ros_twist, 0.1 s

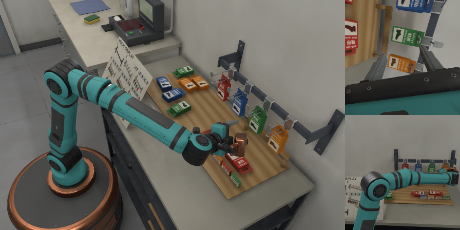R 498 -689 233, 95 -2 -30, 28 35 89, 72. Base. Camera -208 -1056 1031, 51 51 -69, 72 -69 3

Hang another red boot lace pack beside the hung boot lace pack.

twist: {linear: {x: 0.009, y: 0.093, z: -0.060}, angular: {x: -1.41, y: 0.64, z: 0.98}}
gripper: {position: 0.072}
cmd_vel: {linear: {x: 0.000, y: 0.000}, angular: {z: 0.00}}
